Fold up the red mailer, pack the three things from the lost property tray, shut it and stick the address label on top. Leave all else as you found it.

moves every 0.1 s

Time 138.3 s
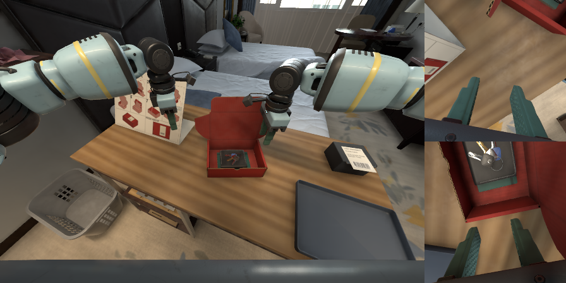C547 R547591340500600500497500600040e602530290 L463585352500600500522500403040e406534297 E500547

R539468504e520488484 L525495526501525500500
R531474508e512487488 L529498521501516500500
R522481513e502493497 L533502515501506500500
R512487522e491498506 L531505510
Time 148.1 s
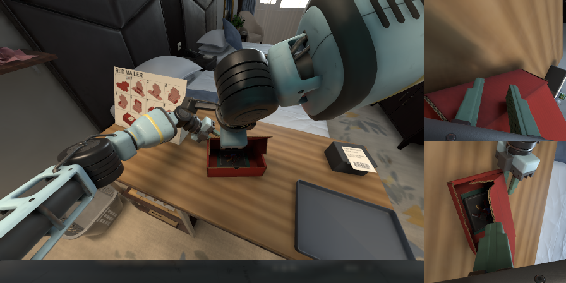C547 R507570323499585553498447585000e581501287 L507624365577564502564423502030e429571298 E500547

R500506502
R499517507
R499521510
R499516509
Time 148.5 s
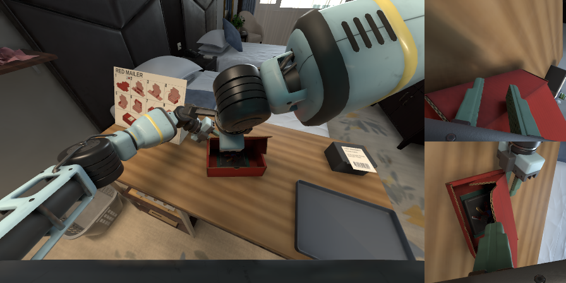C547 R507576325499585553498447585000e580504290 L507624365577564502564423502030e429571298 E500547

R499508505
R500503502
hold
hold
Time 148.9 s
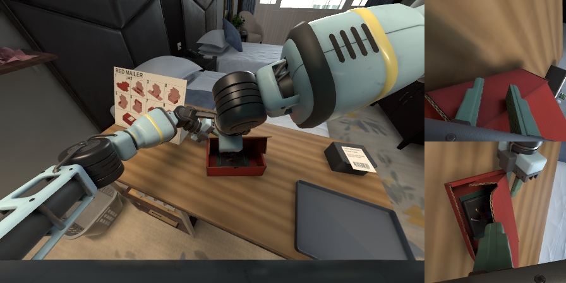C547 R507577326499585553498447585000e580505290 L507624366577564502564423501030e429571298 E500547

R500505499
R500507495
R500510494
R500511493
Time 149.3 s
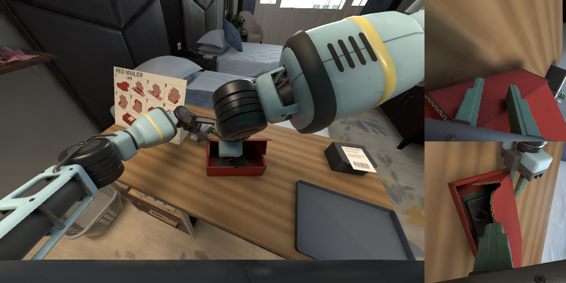C547 R507580324499585553498447585000e579506291 L507624366577564502564423501030e429571298 E500547

R501513493
R501515492e497504503
R501518493e495503503
R500519494
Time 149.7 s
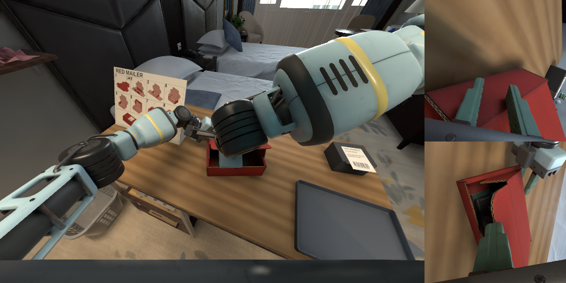C547 R507585320499585553498447585000e578507292 L507624366577564502564423501030e429571299 E500547

R500520497
R500521501
R500523504
R501524508
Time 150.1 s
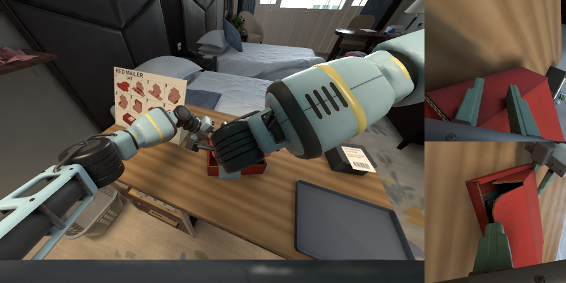C547 R507592318498585552497448585000e576511294 L507623367577564503564423501030e429571299 E500547

R501525511
R501524512
R501522514
R500519514
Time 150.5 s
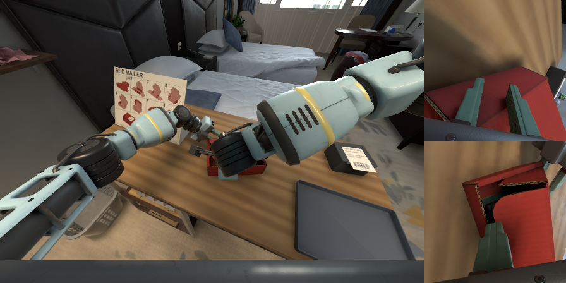C547 R507603323498585553498447585000e575518297 L507623366577564503564423501030e429571298 E500547

R500512510e496504502
Re497500500 Le500500500
hold
hold
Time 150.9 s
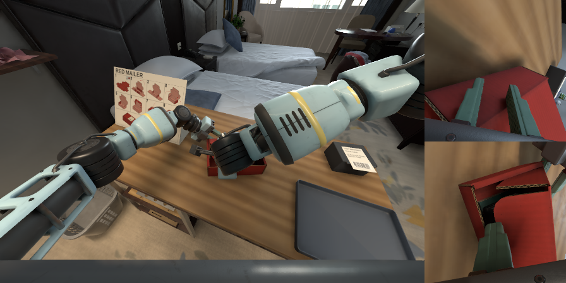C547 R507605325499585553498447585000e574519298 L507623366577564503564423501030e429570298 E500547

hold
hold
R501490497
R501480493
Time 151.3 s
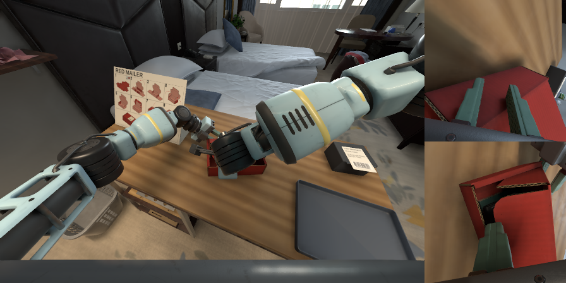C547 R507602323498585553498447585000e574518297 L507624366577564503564423501030e429570298 E500547

R500473492
R500471493498500499520
R500471498489500499500
R500474506481500500540
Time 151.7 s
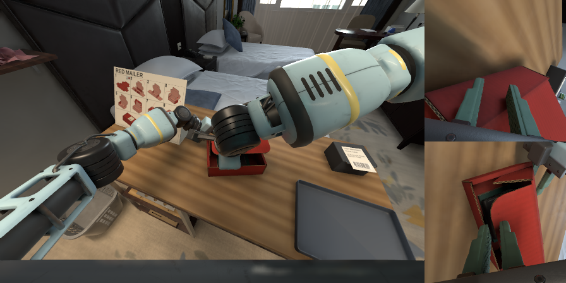C547 R507590322500590543497457590020e578511294 L507624366577564502564423502030e429571298 E500547

R499481522479500500500
R499490537480500500500
R498497537484500500500e488515509
R499503521491500500500
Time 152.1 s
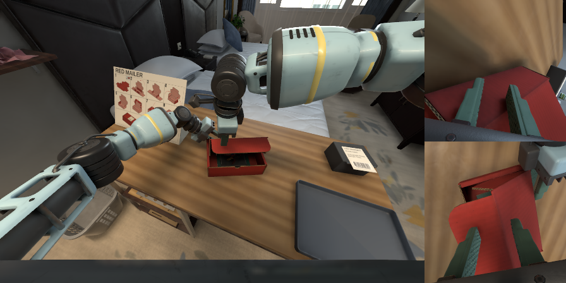C547 R507586335499598518497482598040e577516296 L507624365577564502564423502030e429571298 E500547

R500510504498500500504
R501516495502500500500
R501519494503500500500
R500520496504500500500
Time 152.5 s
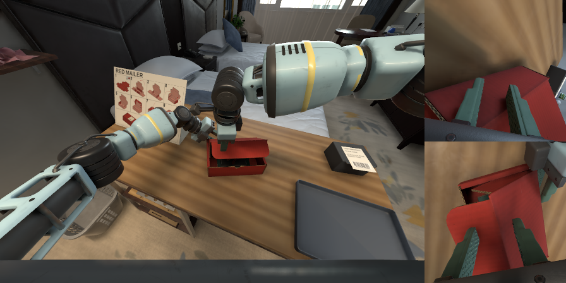C547 R507593334499598519497481598044e577519297 L507624366577564502564423502030e429571299 E500547

R500519499504500500500
R500517502505500500500
R500516505505500500500e496501501
R500514506504500499500e495503502
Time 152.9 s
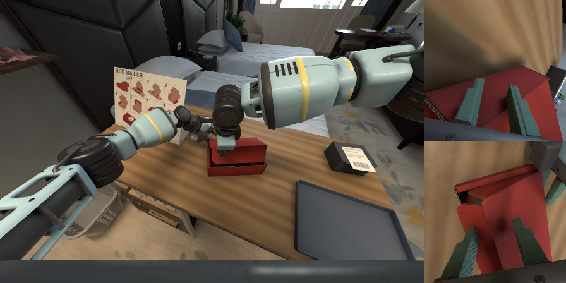C547 R506599334499597525497475597045e576520298 L507624366577564503564423502030e429571299 E500547

R501511507503500499500e497505502
R501509507503500500500
R501509506504500500500
R501508504505500500500
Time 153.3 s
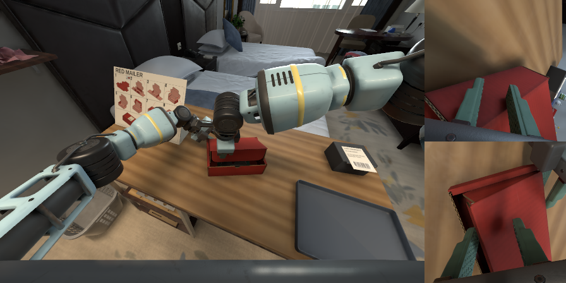C547 R506603335499596529497471596045e575522299 L507623366577564503564423502030e429571299 E500547

R501508501506500500500
R501508500508501500500
R501509499510501500500
R501510497511500500500
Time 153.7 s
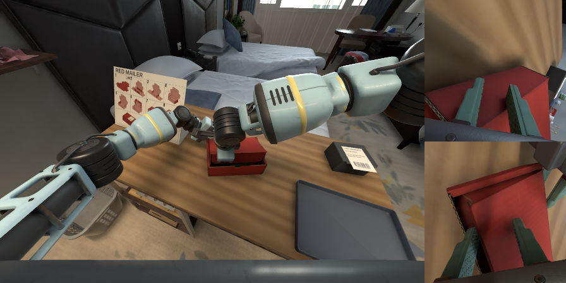C547 R507606334499592540497460592045e575522299 L507623366577564503564423502030e429570298 E500547

R500511494508500500513e495500501
R500511490496500499500e496502501
R500511487485500499520e500506502
R500509488480500500500
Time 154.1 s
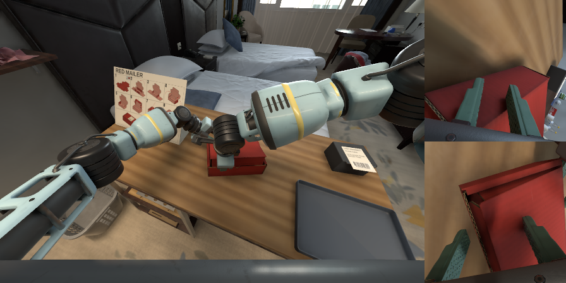C547 R507611330500595531497469595068e574524299 L507624366577564502564423501030e429571298 E500547

R501507491479500500500
R501506493479500499500
R500506496481500499500
R499506497484500500500
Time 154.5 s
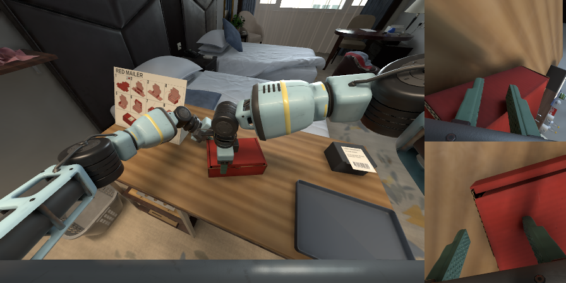C547 R507613328500600502497498600068e574530301 L507624366577564502564423502030e429571298 E500547

R499505498488500500503
R500505499493500500500
R500505500497500500500
R500505500
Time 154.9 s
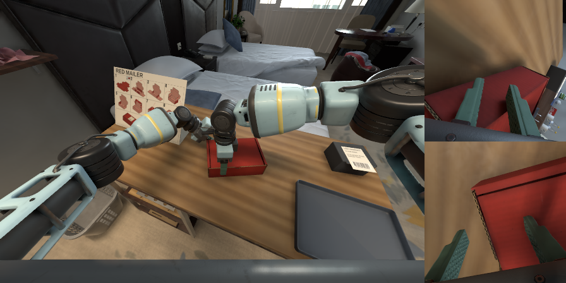C547 R507615327500600494497506600071e573534302 L507624366577564502564423502030e429571299 E500547

R500505500499500500500
hold
R500505500
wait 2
R507488509499500500470e502492499 L487487503501501501500
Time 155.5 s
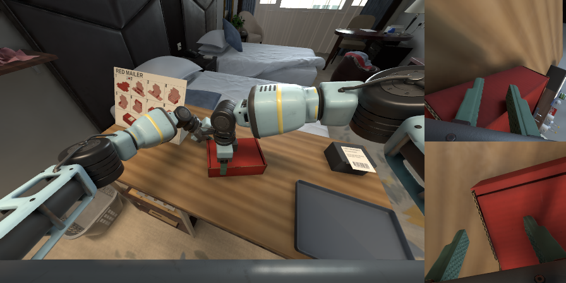C547 R507615328500600494497506600070e573534302 L507624365576564502564424501030e429571299 E500547

R515474518499500500460e510486496 L475473503502501503500
R521472517502500500464e517484494 L468467497506503511500
R524482509504500500500 L468469487511505519500
R533490505507501500500 L468470480513507522470
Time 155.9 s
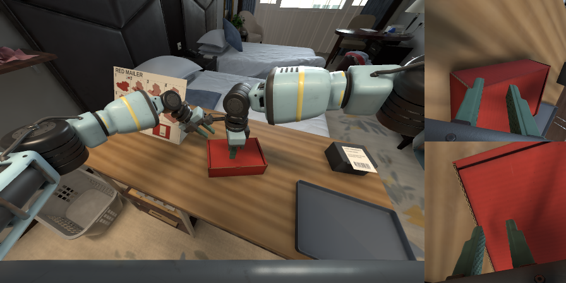C547 R517605333500600498497502600028e580528299 L493609363562578507578438489027e414558299 E500547

R544492504510501500500 L468468476514509524500e469448494
R554495502512500500500 L474472478513515522500e484455496
R559495501514500500500 L484482483509525517500e499475499
R562496501514501500500 L491491487505531514500e509490503
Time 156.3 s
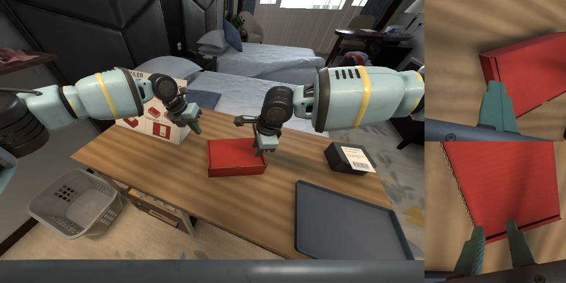C547 R541603335500598518498482598028e601524290 L484599354540591508584467457000e405541297 E500547

R562495502514501500500 L494492489504533513500e513491504
R562495501513501500500 L495492489505533513500e514490504
R561494501513501500500 L495490489505533513500e514488503
R561495501514501499500e547523450 L495491488505533513500e514487503
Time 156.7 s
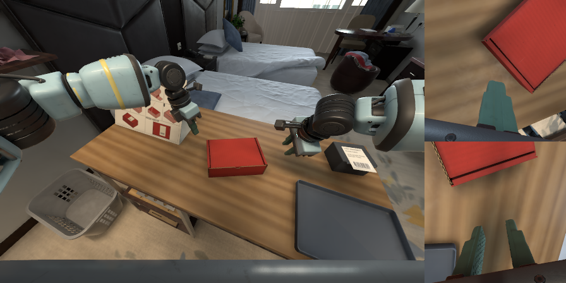C547 R568600335500593538500462593028e623525271 L481595349523597499556486419000e411537299 E500547

R562495501514501499500e542528446 L495492489505532513500e513487502
R560496499513501500500 L494492489505532513500e510488501
R554496496513500500500 L495491489505532513500e509487500
R549499488514501499500 L496494492503525510500e508490500
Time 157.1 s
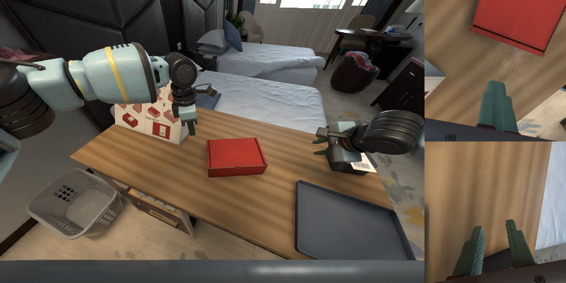C547 R591598335500584554500446584028e639537247 L479591345504600499518499402000e415531299 E500547

R545501478515504499500 L498497497501512505500
R541503469517505498500
R541505463519505498500
R542505459520506498500
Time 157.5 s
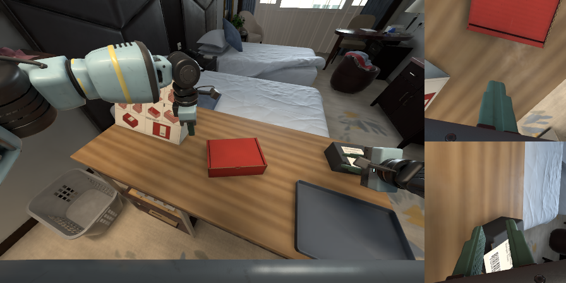C547 R610600322506567574504426567028e644552215 L479591344500600500507500400000e416530299 E500547

R542505457520506498500
R539505459518505498500
R536505464516505498500
R530506476514504498500
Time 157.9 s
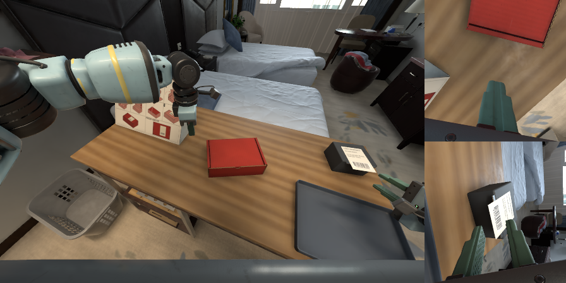C547 R627602305514545588506410544028e633564182 L479591344500600500507500400000e416530299 E500547

R523509489511503499500
R516514505507502500500
R512519520
R509518525
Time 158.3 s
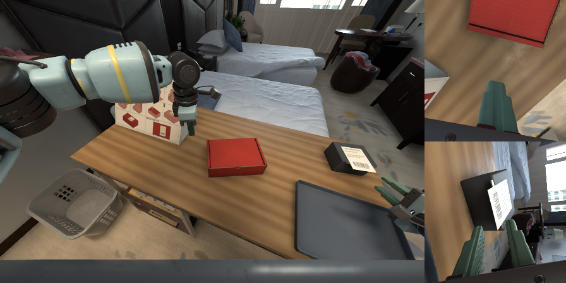C547 R636609308517534593506406533028e628575179 L479591344500600500508500400000e416530299 E500547

R506514521
R504511517e508504518
R502508512e512492517
R501504506e509490510
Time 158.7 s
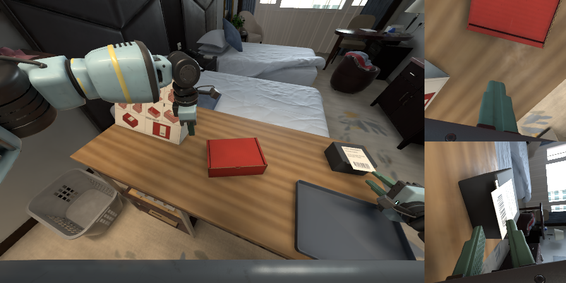C547 R637613314517534592506406533028e632576188 L479591344500600500508500400000e416530299 E500547

hold
hold
hold
hold
R502500504499501499503e512481512
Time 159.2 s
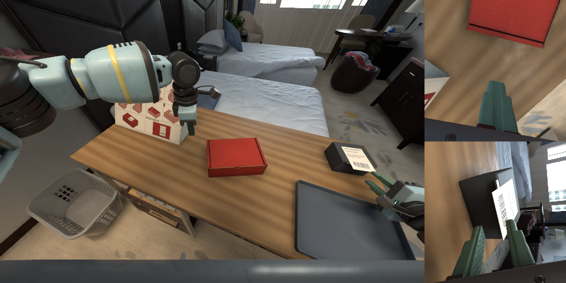C547 R638613314518534592507406534028e633575189 L479591344500600500508500400000e416530299 E500547

R501500510e521465522
R499501513500500500500e517472525
R500501513e511483521
R501501512e509485520
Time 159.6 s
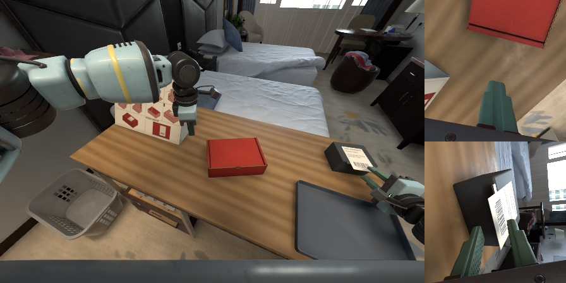C547 R638613319518535592506406534031e640564198 L479591344500600500508500400000e416530299 E500547

R501499512e508485520
R501500511500500500481e506488518 L500499500
R502500508e504491513
R501498504500500500474e502494506
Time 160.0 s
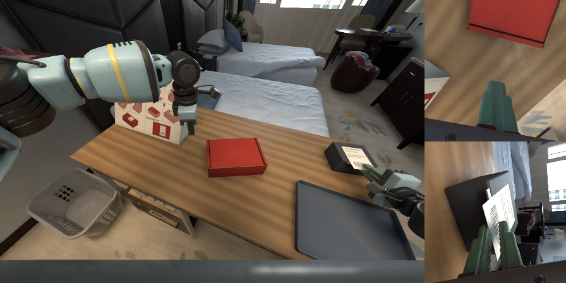C547 R638613324518534592506406534005e642558206 L479591344500600500508500400000e416530299 E500547

R500497501e501496502
R500497499e501495499
R500499499e501495501
hold
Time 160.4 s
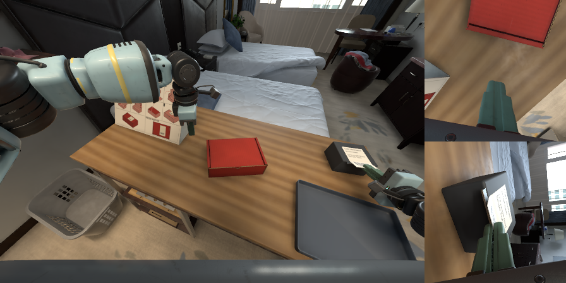C547 R638611324518534592506406534000e643556207 L479591344500600500508500400000e416530299 E500547

hold
hold
R495492475
R490483450
